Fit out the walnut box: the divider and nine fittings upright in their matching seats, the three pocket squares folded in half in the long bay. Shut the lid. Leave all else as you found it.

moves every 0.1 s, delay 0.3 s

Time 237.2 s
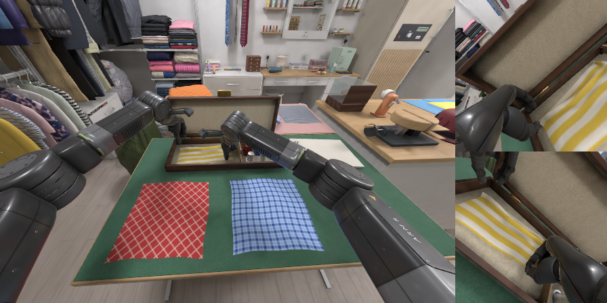C540 R500611374502600491485509599000t515543624i517552625m506543571r490540563l479539557e565571305 L449598391500600499493499400026t515474624i524433626m507432625r490460566l479461560e413558296 E497530

Ri500497499
Rr499501499
R501499499r499500501
R501500499m500500501l500500501
R501501499
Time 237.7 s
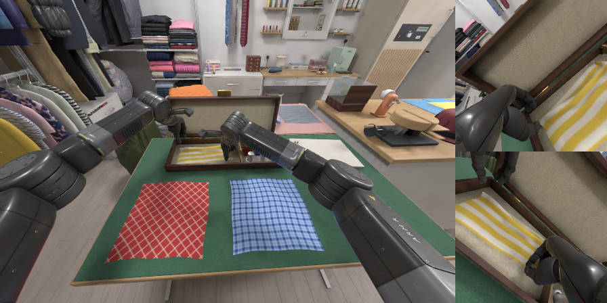C540 R500611374501600491485509599000t515541624i517553625m506543567r490541559l479540554e565571305 L449598391500600499493499400026t515474624i524433626m507432625r490460566l479461560e413558296 E497530

Rt500503499
R501501498
R500501499
R500501501
R500501503t501511496i502490496
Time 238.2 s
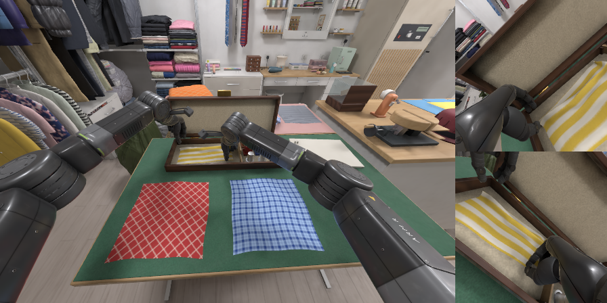C540 R500612374501600491485509599000t515541624i517553625m506543568r490541561l478540555e565572305 L449598391500600499493499400026t515474624i524433626m507432625r490460566l479461560e413558296 E497530

R500500504t502519493i503483493m500501498r500501499l500501499
R500500505t503520492i504483492m500500497r500501497l500501498
R500500505i503483492m500500497
R501501505m500500497r500501497l500501498
